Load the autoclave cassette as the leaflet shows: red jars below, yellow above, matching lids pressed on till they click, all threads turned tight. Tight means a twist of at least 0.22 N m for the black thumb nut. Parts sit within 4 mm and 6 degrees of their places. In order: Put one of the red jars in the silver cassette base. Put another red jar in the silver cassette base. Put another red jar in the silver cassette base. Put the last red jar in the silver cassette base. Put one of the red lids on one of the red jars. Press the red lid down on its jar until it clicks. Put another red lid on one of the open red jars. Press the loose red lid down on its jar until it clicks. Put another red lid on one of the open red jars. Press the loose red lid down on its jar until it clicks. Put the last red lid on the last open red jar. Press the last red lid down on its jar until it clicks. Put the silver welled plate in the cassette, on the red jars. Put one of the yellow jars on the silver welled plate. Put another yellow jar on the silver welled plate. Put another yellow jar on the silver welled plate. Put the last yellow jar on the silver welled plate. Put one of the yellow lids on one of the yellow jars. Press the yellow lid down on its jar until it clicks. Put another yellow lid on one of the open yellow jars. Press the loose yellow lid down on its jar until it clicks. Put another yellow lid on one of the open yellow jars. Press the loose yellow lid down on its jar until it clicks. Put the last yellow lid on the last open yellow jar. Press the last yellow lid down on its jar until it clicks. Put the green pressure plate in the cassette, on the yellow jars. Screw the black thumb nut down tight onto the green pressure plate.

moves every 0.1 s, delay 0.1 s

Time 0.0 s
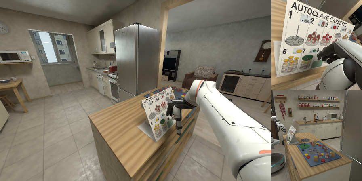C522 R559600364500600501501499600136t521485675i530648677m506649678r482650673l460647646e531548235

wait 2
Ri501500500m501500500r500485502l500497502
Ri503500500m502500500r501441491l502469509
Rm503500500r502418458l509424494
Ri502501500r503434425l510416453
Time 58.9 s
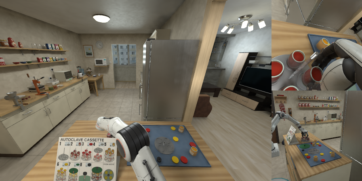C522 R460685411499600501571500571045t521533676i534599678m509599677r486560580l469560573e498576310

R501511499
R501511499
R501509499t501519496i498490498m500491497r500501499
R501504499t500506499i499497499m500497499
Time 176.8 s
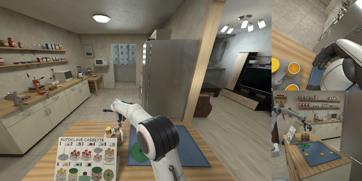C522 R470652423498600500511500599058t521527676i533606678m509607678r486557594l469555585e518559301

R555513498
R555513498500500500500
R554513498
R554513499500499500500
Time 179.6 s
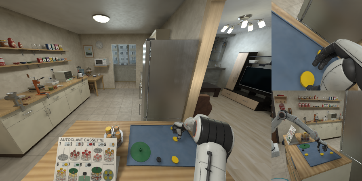C522 R604690421499600501504499600059t521526676i533606678m509607678r486557594l470555584e568570312

R500504499
R499509499500500499500
R499515499
R499518499
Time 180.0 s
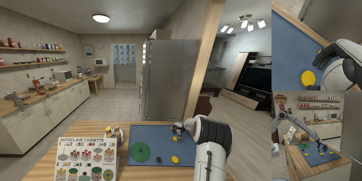C522 R603693421500600500503500600059t521526676i533606678m509607678r486557594l470555584e568570312

R499517499
R499512499t500503500i500497500m500497500
R499507499t500505500i500495500m500495500
R499503499i500495500m500495500
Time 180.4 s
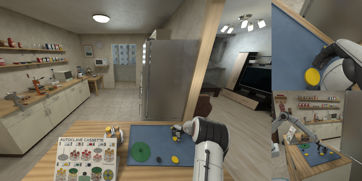C522 R603700421500600500503500600057t521527676i533606678m509606678r486557594l470555584e569574315

Rt500504500i500495500m500495500
R500501498500500500500t500503500i500494500m500495500
Rt500499500i500494500m501500500
Rt499500500i500499500m500499500
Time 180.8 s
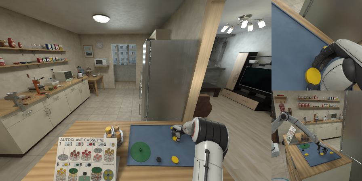C522 R603700422500600501504499600048t522531677i534601678m509600678r486557594l470555584e570574315

R499500498t500505499i500498499m500498499r500500498l500500499
R498493498t501507499i500498499m500497499r500500496l501500496
R495484498500499500500i500497499m500497499r500500496
R485471497500497499500r500500496l501501496
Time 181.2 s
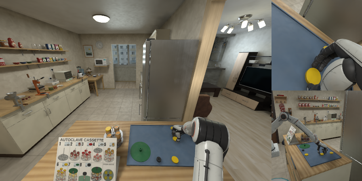C522 R603700421499600501504499600047t521531676i534600678m509600678r486557592l470555583e569573315

R472465496500494500500r500500496l501501496
R460468495500491500500r500500496
R453476494499490500500r500501496l500501497
R449481494499489500500
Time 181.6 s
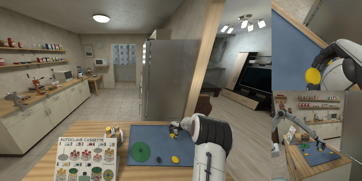C522 R592687420500600502495498600047t522531676i534599678m509600678r486557587l470556578e563565309

R448482494500488501500
R448483494500488501500r499502498l500501499
R448484494499489501500
R448484493499488501500
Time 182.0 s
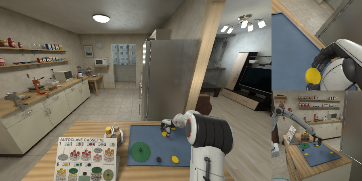C522 R570679418501600502478499598047t522531676i534599678m509599678r486558584l470558575e555560304

R449483494500488501500
R449483494500489501500
R449483494499489501500
R448483494499488501500
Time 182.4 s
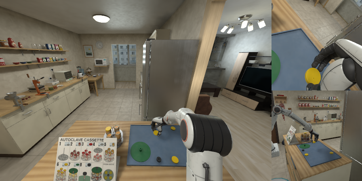C522 R548673416501600501462499593047t522531676i534599678m509599678r486559583l469558575e548556299

R449483494500488501500
R448483494500489501500
R449483494500489501500
R448483494500488501500
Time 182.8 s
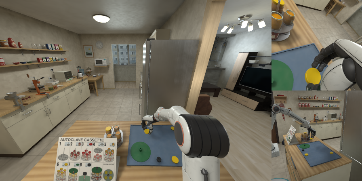C522 R525666413501600501447500585047t522531676i534599678m509599678r486559583l469558575e542554296

R449483493500488502500
R449483493500489501500
R450483494500489501500
R449483494500488501500
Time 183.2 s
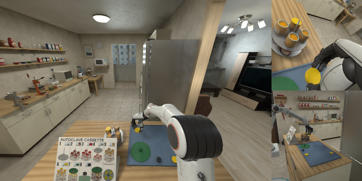C522 R502659411501600501433500574046t522531676i534599678m509599678r486559583l469558575e536553295

R450483494500489501500
R449482494500489501500
R449483494500489501500
R450485494499489502500
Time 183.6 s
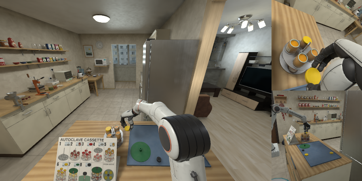C522 R480651409501600501421500561046t522531676i534599678m509599678r486559583l469558575e531554297

R450487494500488502500
R449491494500488501500
R449497493500489501500
R455511494500490501500
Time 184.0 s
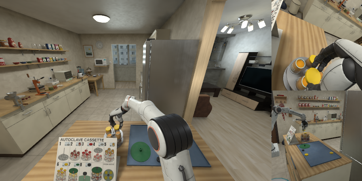C522 R457646406501600500411500546046t522531676i534599678m509599678r486559583l469558575e523558301

R464522495500492502500
R480525497500495502500
R493519499
R500511499
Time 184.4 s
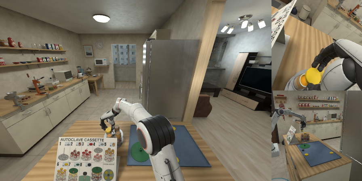C522 R441654405500600500406501535046t522531676i534599678m509599678r486559583l469558575e517564307

hold
hold
hold
R502503499
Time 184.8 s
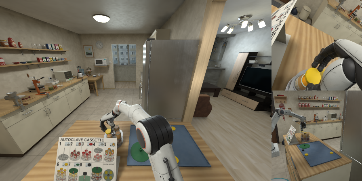C522 R441657405499600500406499535046t522531676i534599678m509599678r486559583l469558575e516565308

R502507500
R502512500
R502515499
R502515499
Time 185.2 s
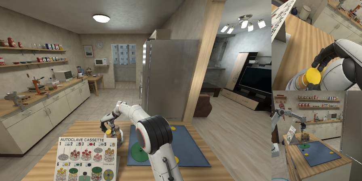C522 R441660405499600500406499535046t522531676i534599678m509599678r486559583l469558575e516565309

R501513499
R501510499
R501508498t500504500i499498500m500498500
R501504499t500501500i500499500m500499500
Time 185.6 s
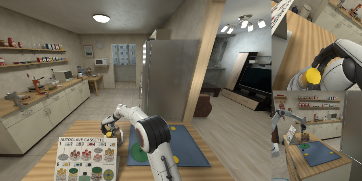C522 R441666405499600500406499535046t522531676i534599678m509599678r486559583l469558575e515567311

Rt500499500i500501500m500501500
Rt500499500i500501500m500502500
Rt500498500i500502500m500502500
Rt500498500i500503500m500503500
